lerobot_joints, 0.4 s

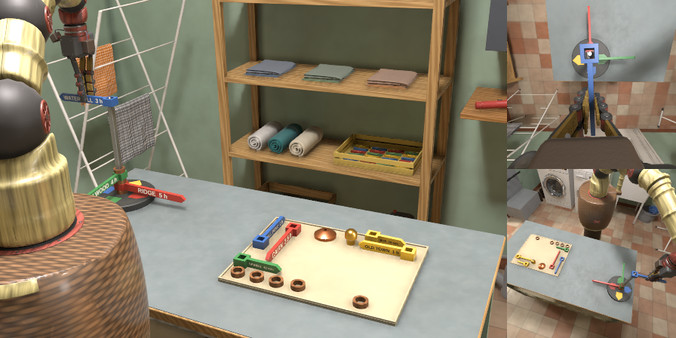R joints -17 56 12 37 0 74 122, 820 250 1143, 0 0 -100, -97 25 0, 9. Torso joints 402. Base. Camera -784 -541 1619, 90 17 -39, 17 -99 -4
{"j1.pos": -17.5, "j2.pos": 56.4, "j3.pos": 12.3, "j4.pos": 37.1, "j5.pos": 0.0, "j6.pos": 73.8, "j7.pos": 122.1, "grip.pos": 7, "t1.pos": 402.4, "forward.pos": 0.0, "left.pos": 0.0, "turn_left.pos": 0.0}

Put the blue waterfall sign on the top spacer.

{"j1.pos": -17.5, "j2.pos": 56.5, "j3.pos": 12.8, "j4.pos": 37.5, "j5.pos": 0.0, "j6.pos": 72.9, "j7.pos": 122.1, "grip.pos": 0, "t1.pos": 402.4, "forward.pos": -0.1, "left.pos": 0.0, "turn_left.pos": 0.0}
